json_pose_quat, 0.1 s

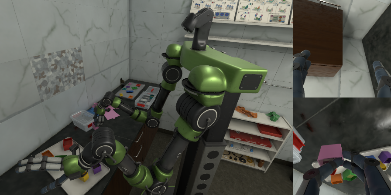R 575 -244 141, 21 29 -94, -69 72 7, 0, tips 0 -5 144, 12 7 146, -12 7 146. L 614 360 400, 96 26 -14, -11 -13 -98, 126, tips 0 75 145, 12 -74 147, -12 -74 147. Base. Camera 321 691 866, -9 -88 -46, -100 7 6
{"right": {"position": [0.575, -0.244, 0.141], "rotation": [0.151, -0.361, 0.915, 0.096], "gripper": 0.000, "thumb": [0.000, -0.005, 0.144], "index": [0.012, 0.007, 0.146], "middle": [-0.012, 0.007, 0.146]}, "left": {"position": [0.614, 0.360, 0.400], "rotation": [0.499, -0.623, 0.429, -0.423], "gripper": 0.126, "thumb": [0.000, 0.075, 0.145], "index": [0.012, -0.074, 0.147], "middle": [-0.012, -0.074, 0.147]}, "base": [0.000, 0.000, 0.000]}

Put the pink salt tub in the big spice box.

{"right": {"position": [0.526, -0.311, 0.140], "rotation": [0.159, -0.222, 0.959, 0.073], "thumb": [0.000, 0.019, 0.129], "index": [0.012, -0.014, 0.134], "middle": [-0.012, -0.013, 0.134]}}
